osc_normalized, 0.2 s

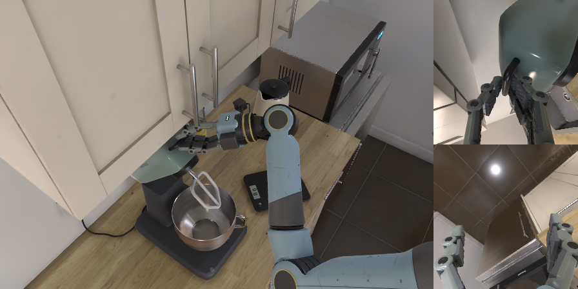R 516 -241 228, 0 0 -100, 0 100 0, 104. L 493 599 453, 29 90 -32, -26 -25 -93, 9. Camera -71 633 1093, 63 -13 -76, -21 -98 -1

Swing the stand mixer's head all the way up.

[0.000, 0.000, 0.000, 0.000, 0.000, 0.000, -1.00, 0.000, 0.000, 0.000, 0.000, 0.000, 0.000, 1.00]
